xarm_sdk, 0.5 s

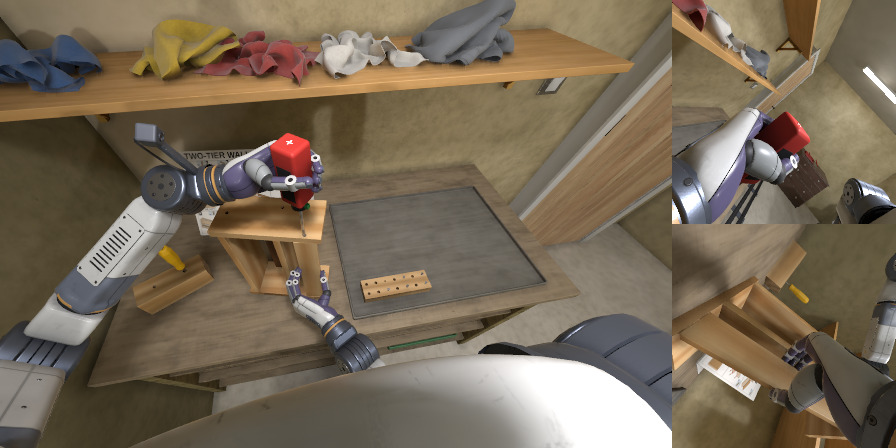R 408 -21 160, 98 -22 -2, 22 98 -1, 43, tips 14 18 124, 17 75 125, 3 76 126, -13 76 122, -28 70 109. L 389 -50 505, -69 -72 4, -72 68 -14, 9, tips 22 -31 122, 21 -59 123, 8 -50 122, -14 -49 115, -29 -61 110. Base. Head -14 52. Camera 121 -18 737, 60 -15 -79, -24 -97 0
right.set_servo_cartesian([408.5, -21.4, 160.3, -163.0, 89.0, -175.5])
right.set_gripper_position(380)
right.move_thumb(14.5, 17.6, 124.2)
right.move_index(17.2, 75.3, 125.4)
right.move_middle(3.0, 75.7, 125.6)
right.move_ring(-12.5, 76.2, 121.5)
right.move_little(-28.0, 69.7, 109.5)
left.set_servo_cartesian([389.2, -50.5, 504.6, -73.7, -81.8, 120.3])
left.set_gripper_position(78)
left.move_thumb(22.2, -30.7, 121.9)
left.move_index(20.9, -58.9, 122.8)
left.move_middle(7.5, -50.2, 121.9)
left.move_ring(-14.2, -49.0, 114.9)
left.move_little(-28.6, -61.5, 109.9)
base.move(0.0, 0.0, 0.0)
head.move(-13.9, 52.1)

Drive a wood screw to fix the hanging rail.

right.set_servo_cartesian([409.6, -21.1, 160.7, -171.8, 89.1, -183.8])
right.set_gripper_position(248)
right.move_thumb(18.5, 75.6, 93.2)
right.move_index(20.1, 38.2, 111.2)
right.move_middle(4.0, 53.8, 117.6)
right.move_ring(-12.3, 67.0, 119.5)
right.move_little(-28.0, 69.5, 109.4)
left.set_servo_cartesian([391.0, -49.6, 496.5, -68.9, -82.6, 114.8])
left.set_gripper_position(0)
left.move_thumb(20.2, -79.0, 93.8)
left.move_index(20.0, -34.0, 111.9)
left.move_middle(5.4, -40.5, 116.9)
left.move_ring(-10.8, -39.3, 109.5)
left.move_little(-23.6, -58.6, 109.1)
base.move(0.1, 0.0, 0.0)
head.move(-13.8, 52.0)
